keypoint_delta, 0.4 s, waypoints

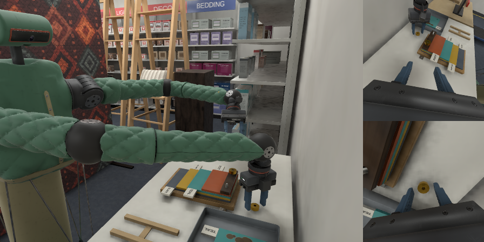R 242 505 670, 0 100 0, 94 0 35, 51. L 229 371 983, -11 62 -78, -99 0 14, 55. Camera 530, 0 30 95, 100 1 0

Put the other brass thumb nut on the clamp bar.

R500511501 L500500500
